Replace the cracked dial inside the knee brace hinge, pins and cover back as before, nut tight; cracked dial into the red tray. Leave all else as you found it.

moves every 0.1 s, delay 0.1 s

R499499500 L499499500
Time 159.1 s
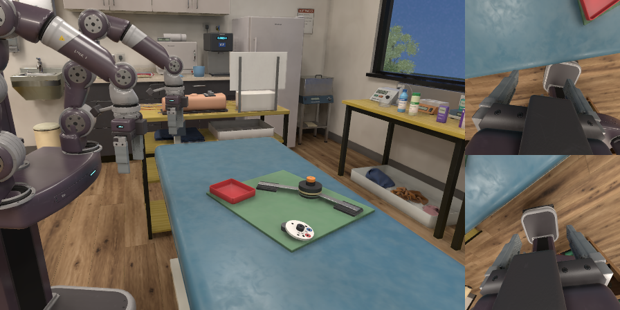C519 R433576456501600500492500400094e374486438 L446578549499600500494500400094e388486533

R499497500 L499496500
R499490499e500491500 L499490499e500491500
R499481499e500482500 L499481499e500482500
R499475500e499477500 L499475499e500477500
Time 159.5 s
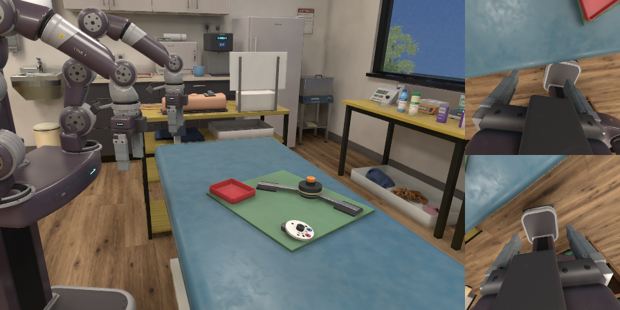C519 R433574456500600500492500400094e374485438 L446575549499600500494500400094e387485533

R499474500e499478500 L499474500e499477500
R499475500e499478500 L499475500e499477500
R499477499e500477500 L499477500e500478500
R500483499e503478501 L499483499e502479500
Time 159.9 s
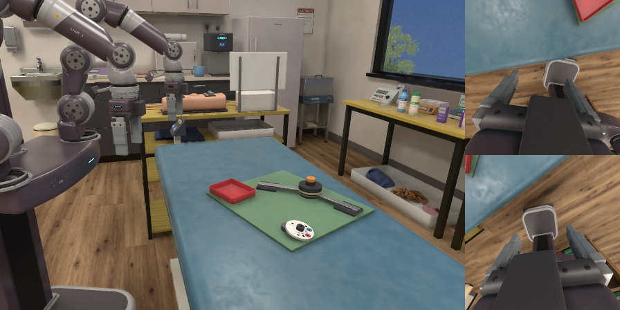C519 R432563457500600500492500400094e373475438 L446564549499600500494500400094e387475533

R500492500e503487501 L500491499e503487501
R499498500
hold
hold
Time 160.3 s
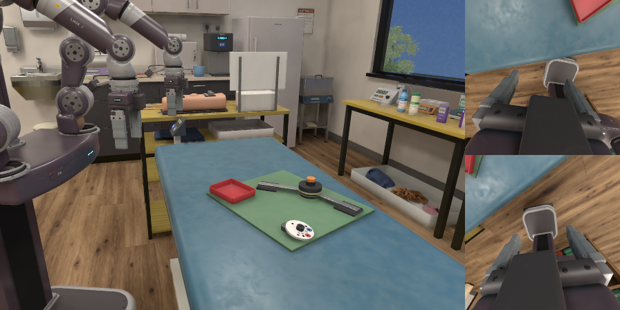C519 R433560457500600500492500400094e374470438 L446561549499600500494500400094e388470533

hold
L499499500
B501500496
B503501489
B506502480
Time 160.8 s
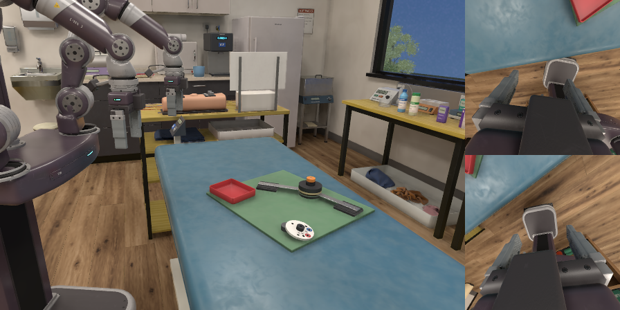C519 R432560456500600500492500400094e374470438 L446561549499600500493500400094e388470533

B509504471
B512504463
B515505455
B517505447
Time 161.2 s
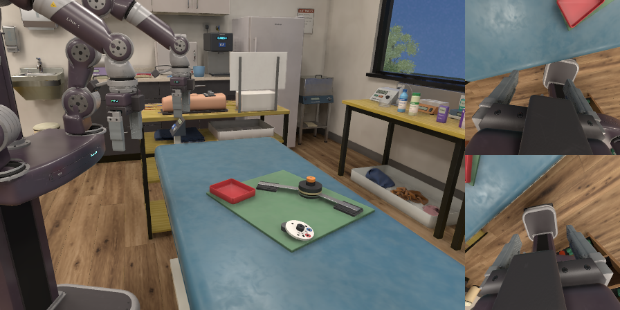C519 R434560450501600500483500401094e374470437 L456561541499600500484500401094e399470530

B519506440
B520507435
B522507429
L499499500 B524507424
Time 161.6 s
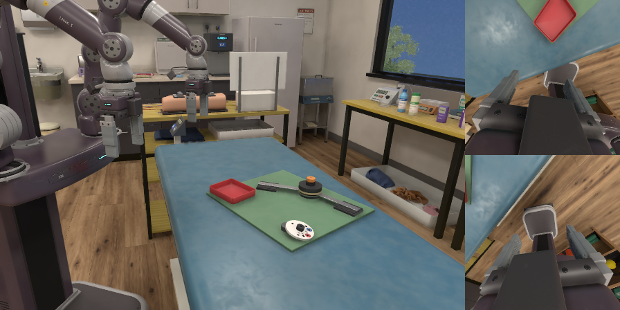C519 R435560438500600500468500405094e374470435 L471561525499600500469500405094e411470524

B526508420
B526508418
B527508415
B527508415
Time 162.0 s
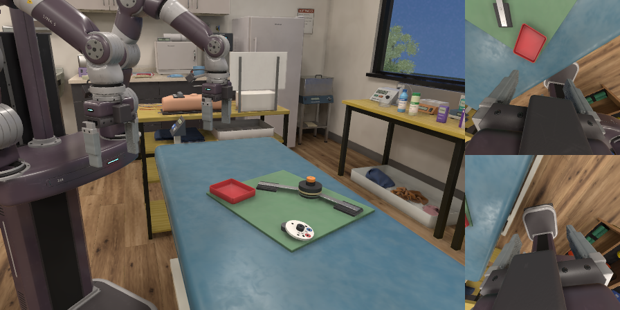C519 R434560421500600500447500415094e374470432 L489561498499600501448500414094e430470510

B527508414
B527508415
B526508417
B525508420
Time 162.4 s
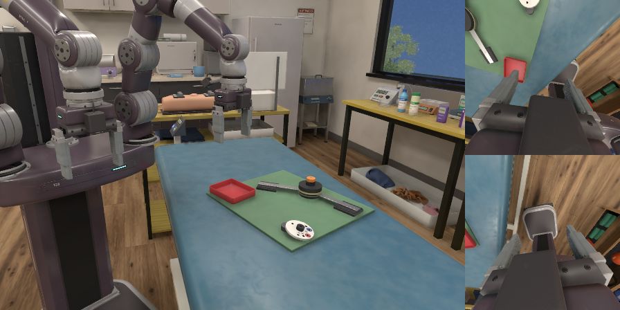C519 R428560404500600499428500431094e372470429 L500561464499600501429500430094e446470491

B524507424
B523507428
B521506433
B519506439
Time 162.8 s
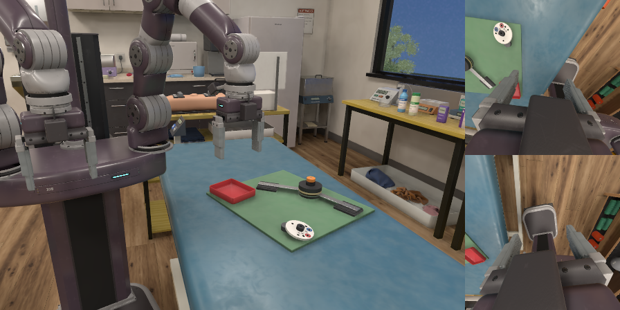C519 R419560390500600500414500449094e370470427 L503561432499600501415500448094e456470471

B517506446
B515505453
B512504461
B509503470
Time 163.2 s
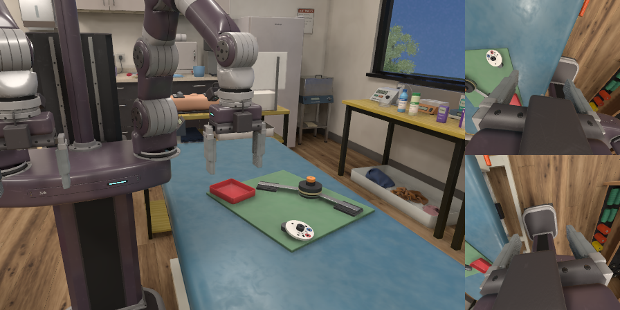C519 R411560381500600500407500463094e369470426 L500561409500600501407500462094e460470455

B507503478
B504502487
hold
hold
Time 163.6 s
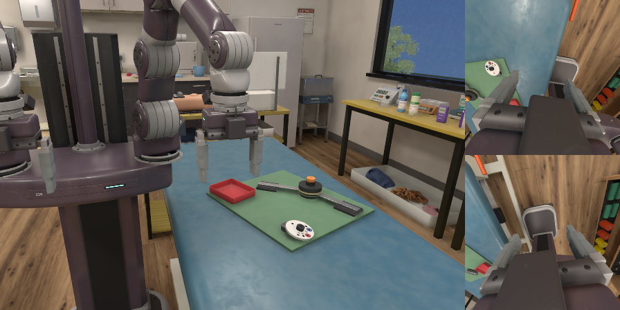C519 R407560378500600500405500470094e368470425 L498561400500600501405500469094e461470448

hold
hold
hold
L503501506500498500500
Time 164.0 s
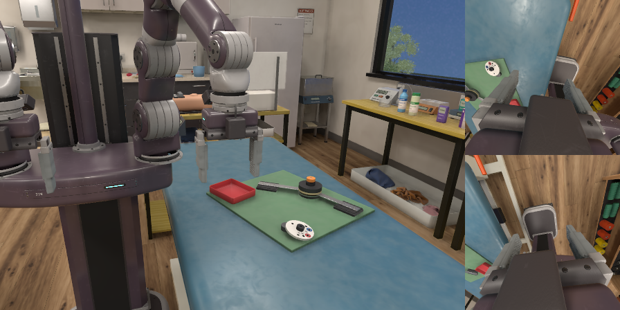C519 R407560378500600499405500470094e368470425 L498561400500600501405500469094e461470448

L507503513500496500495
L514507523500492500500
L519510532500489500496
L524513540500487499500
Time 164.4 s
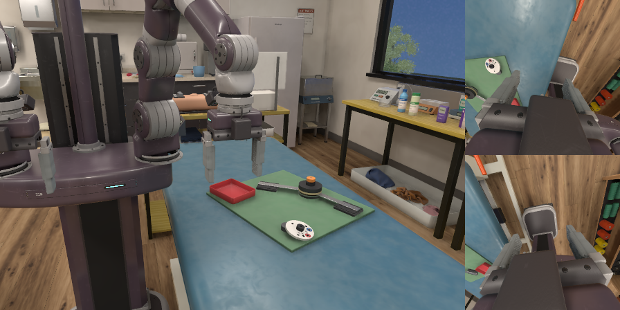C519 R407560378500600500405500470094e368470425 L501563405499600501407500463089e462470450

L527514544500486499496
L528515545500485499500
L529515545501484499496
L528515545501484499500
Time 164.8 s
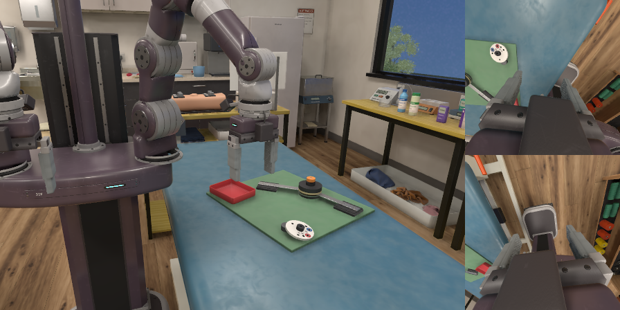C519 R407560378500600500405500470094e368470425 L512569422499600500416499445081e466470454

L528514546501485499496
L528514546501485499500
L529515545501485499496
L529515545501484499500
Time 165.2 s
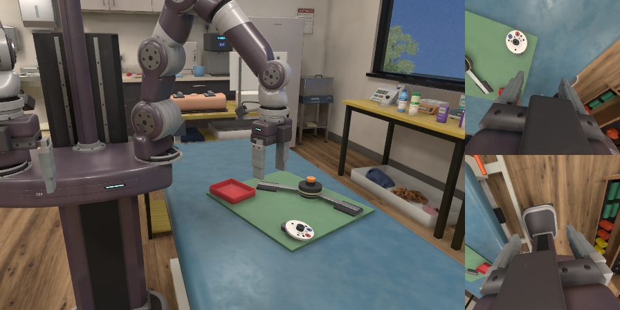C519 R407560378500600500405500470094e368470425 L523575441499600500430499428073e474472457

L529515546501484499496
L528514546501485499500
L528514545501485499496
L528515545501484499500
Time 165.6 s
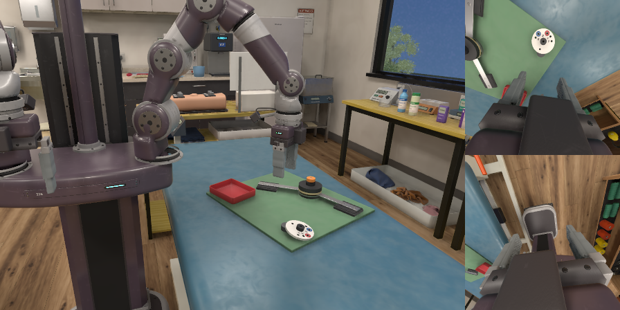C519 R407560378500600500405500470094e368470425 L535582460499600499448499415065e485476463

L528515546501484499496
L529515546501485499500
L529514545501485499495
L528514545501485499500
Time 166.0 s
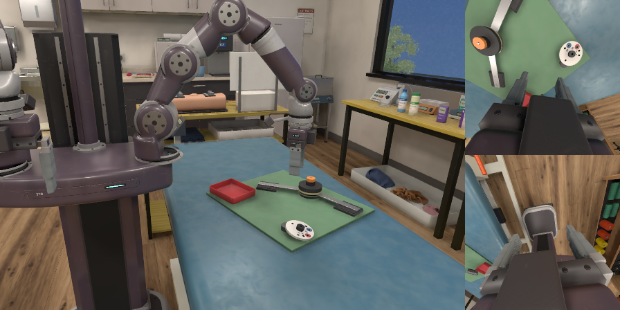C519 R407560378500600499405500470094e368470425 L547589479499600499468499405057e496484472

L528514545501484499496
L528514545501484499500
L528514545501485499497
L527513542500486499500
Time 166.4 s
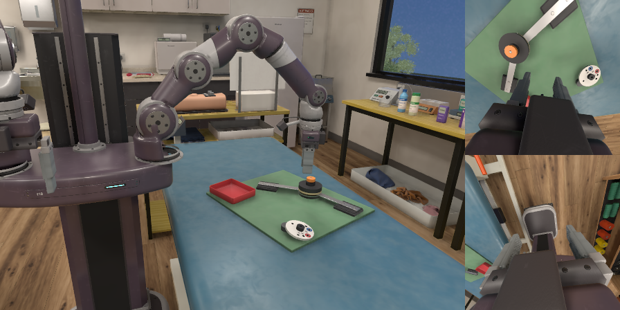C519 R407560378500600499405500470094e368470425 L558595497499600500490500400048e506494482

L524512537500487499500
L517509527501491499500
L511505517501494499500
L505501508
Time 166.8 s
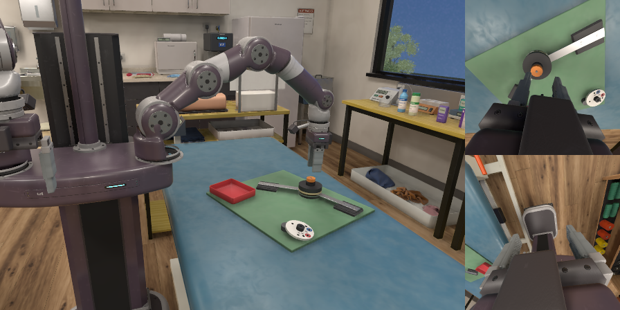C519 R407560378500600499405500470094e368470425 L567601513499600499508499400045e513506491

hold
hold
L500499500
hold
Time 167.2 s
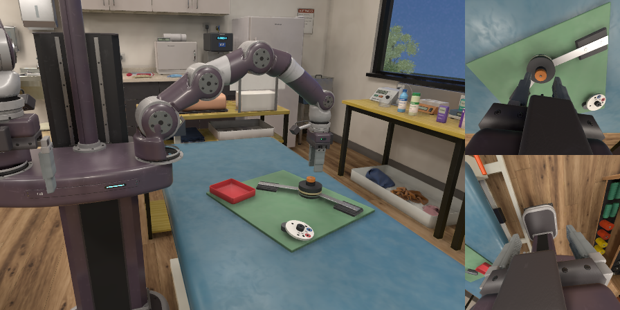C519 R407560378500600499405500470094e368470425 L569601515500600500510500401045e513508492

L499500500
L495503500
L492508501
L493516501
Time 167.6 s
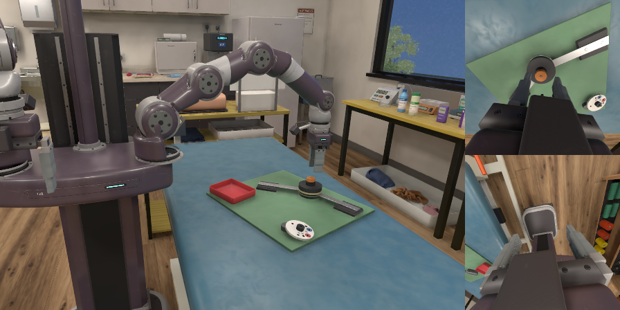C519 R407560378500600499405500470094e368470425 L568602515500600500510500401045e513508492

L495523500
L496521500
L498514500
L499505500
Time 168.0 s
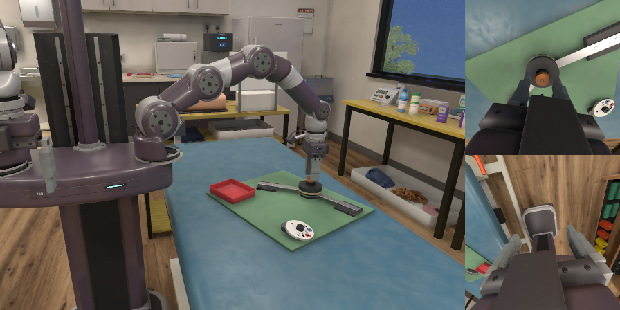C519 R407560378500600499405500470094e368470425 L566610515500600500510500401045e514511493

hold
hold
L499499500500500500474
hold
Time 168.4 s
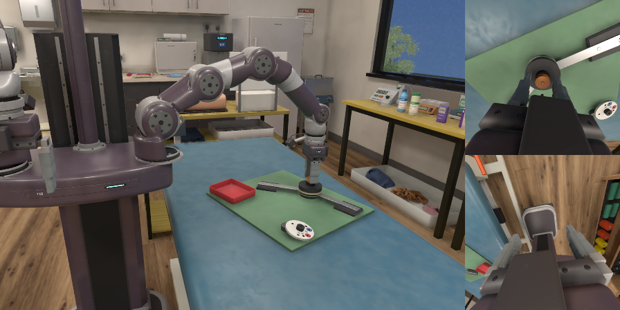C519 R407560378500600499405500470094e368470425 L566612515500600500510500401045e515512493

hold
hold
L500499499
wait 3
L499504500
L499508500
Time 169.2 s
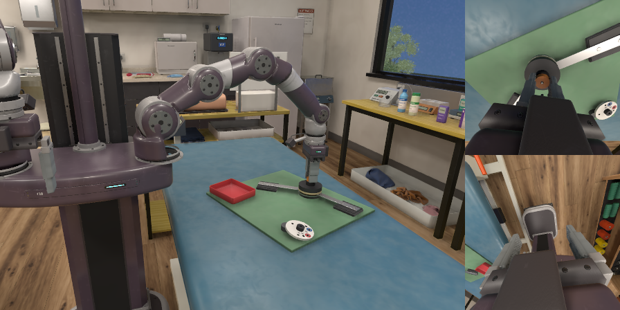C519 R407560378500600499405500470094e368470425 L566612515500600500510500401028e515512493

L499512500500499500500
L499514500500497500500
L499515500500492501500
L499514500500486501500
